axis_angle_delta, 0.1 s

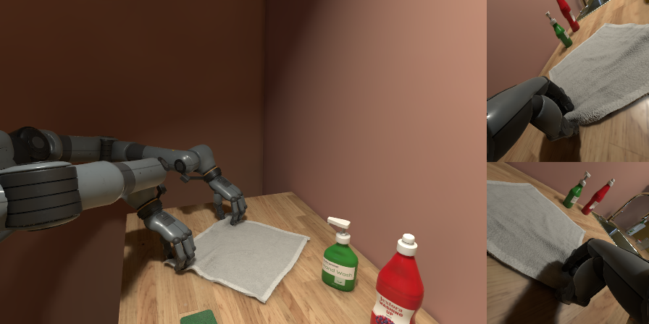R 491 122 928, 5 -3 -100, 88 -47 6, 33, tips 16 15 124, 25 64 125, 6 66 124, -14 63 121. L 608 332 929, 6 -3 -100, -88 47 -7, 24, tips 16 -23 124, 25 -63 125, 6 -62 125, -14 -62 121. Camera 666 -574 1427, -1 95 -32, 100 1 0

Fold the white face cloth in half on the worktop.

right position: 0.2 -0.1 -0.3; rotation: -0.85 -0.52 -0.06 0.5; gripper: 2.1; thumb: 0.1 0.8 0.0; index: 0.0 -0.5 0.0; middle: 0.0 -0.4 0.1; ring: 0.0 -0.5 0.0
left position: 0.2 -0.1 -0.3; rotation: -0.90 -0.42 -0.14 0.2; gripper: 1.2; thumb: 0.0 -0.8 -0.1; index: 0.0 0.5 0.0; middle: 0.0 0.5 0.0; ring: 0.0 0.5 0.0
